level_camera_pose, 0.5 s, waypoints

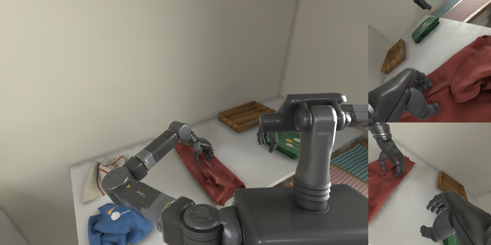R 309 533 680, 0 100 1, -33 -1 95, 41, tips 15 19 124, 21 75 126, 5 75 125, -13 76 122, -28 78 109. L 58 655 746, 0 100 0, -87 0 -49, 41, tips 15 -18 125, 20 -75 126, 4 -75 125, -13 -76 122, -28 -78 109. Base. Camera 675, -2 51 86, 100 5 0
R577633420500600501467499595041t500500500i500500500m500500500r500500500l500500500 L514664437500600500413500451041t500500500i500500500m500500500r500500500l500500500 B500500500

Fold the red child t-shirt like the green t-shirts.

Ri500500499 L514664437500600500413500451042t500499500i501499500m500500501l500499500
